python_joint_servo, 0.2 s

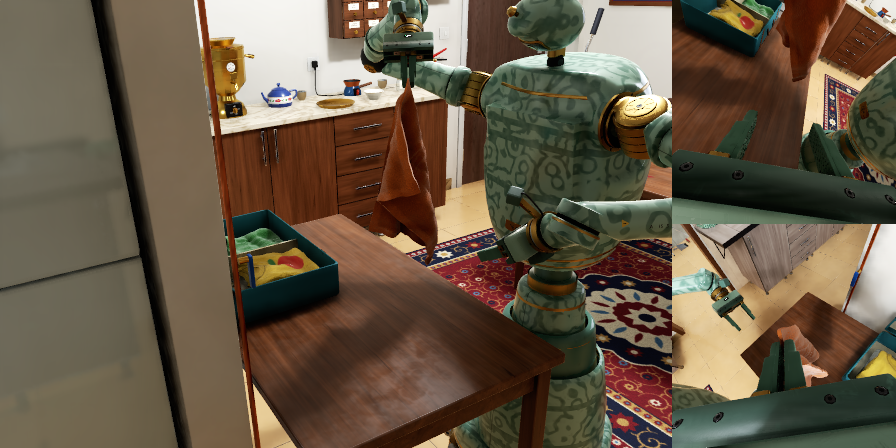R joints 122 54 -70 124 130 -79 48, 398 -94 1312, 43 63 -65, 82 -57 -1, 4. L joints 65 75 -68 113 153 -67 -43, 402 214 1035, -1 -85 -53, -98 -10 18, 63. Torso joints 342. Base. Camera 1128 980 1520, -41 -83 -38, -88 46 -5
right.servo_j([2.126, 0.945, -1.219, 2.167, 2.264, -1.382, 0.838])
right.gripper.move(0.004)
left.servo_j([1.143, 1.315, -1.195, 1.972, 2.668, -1.171, -0.751])
left.gripper.move(0.063)
torso.move(0.342)
base.move(0.000, 0.000, 0.000)

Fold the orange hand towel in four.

right.servo_j([2.122, 0.952, -1.216, 2.167, 2.268, -1.381, 0.828])
right.gripper.move(0.000)
left.servo_j([1.145, 1.313, -1.196, 1.975, 2.663, -1.169, -0.745])
base.move(-0.002, 0.019, 0.000)
